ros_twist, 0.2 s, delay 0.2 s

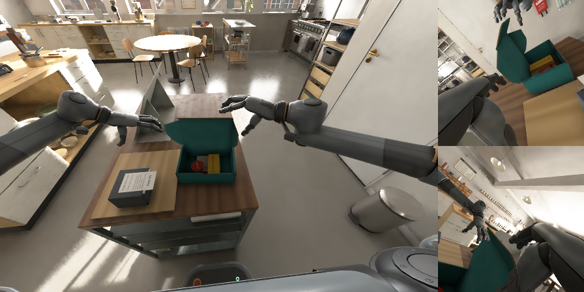R 532 -95 1109, 30 59 -75, 42 63 66, 96, tips 17 -9 123, 29 102 125, 6 103 125, -18 103 121. L 600 275 993, 3 -16 -99, -30 94 -16, 96, tips 17 37 106, 32 -130 106, 6 -131 107, -20 -130 104. Base. Camera 130 -6 1413, 69 -6 -72, -9 -100 0

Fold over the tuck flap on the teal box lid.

right_twist: {linear: {x: 0.055, y: 0.014, z: -0.023}, angular: {x: -0.01, y: 0.08, z: 0.51}}
right_gripper: {position: 0.095}
right_thumb: {thumb_x: 0.000, thumb_y: 0.000, thumb_z: 0.000}
right_index: {index_x: 0.000, index_y: 0.000, index_z: 0.000}
right_middle: {middle_x: 0.000, middle_y: 0.000, middle_z: 0.000}
right_ring: {ring_x: 0.000, ring_y: 0.000, ring_z: 0.000}
left_twist: {linear: {x: 0.013, y: -0.064, z: 0.000}, angular: {x: 0.01, y: 0.02, z: -0.12}}
left_gripper: {position: 0.096}
left_thumb: {thumb_x: 0.000, thumb_y: 0.000, thumb_z: 0.000}
left_index: {index_x: 0.000, index_y: 0.000, index_z: 0.000}
left_middle: {middle_x: 0.000, middle_y: 0.000, middle_z: 0.000}
left_ring: {ring_x: 0.000, ring_y: 0.000, ring_z: 0.000}
cmd_vel: {linear: {x: 0.000, y: 0.000}, angular: {z: 0.00}}
